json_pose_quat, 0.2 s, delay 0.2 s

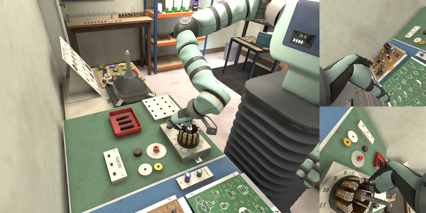R 421 -126 92, -28 -28 -92, 83 -55 -9, 0, tips 12 29 105, 13 47 106, 6 37 59. L 397 245 316, 0 0 -100, -100 0 0, 81, tips 13 10 103, 18 -89 104, 3 -90 105. Base. Camera 715 301 562, -36 -72 -59, -90 43 2
{"right": {"position": [0.421, -0.126, 0.092], "rotation": [0.057, 0.859, 0.469, -0.195], "gripper": 0.000, "thumb": [0.012, 0.029, 0.105], "index": [0.013, 0.047, 0.106], "middle": [0.006, 0.037, 0.059]}, "left": {"position": [0.397, 0.245, 0.316], "rotation": [0.000, 0.707, -0.707, 0.000], "gripper": 0.081, "thumb": [0.013, 0.010, 0.103], "index": [0.018, -0.089, 0.104], "middle": [0.003, -0.090, 0.105]}, "base": [0.000, 0.000, 0.000]}

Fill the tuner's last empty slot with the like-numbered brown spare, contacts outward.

{"right": {"position": [0.422, -0.126, 0.095], "gripper": 0.006, "thumb": [0.012, 0.025, 0.105], "index": [0.012, 0.051, 0.106], "middle": [0.006, 0.037, 0.060]}, "left": {"rotation": [0.000, 0.707, -0.707, -0.001]}}
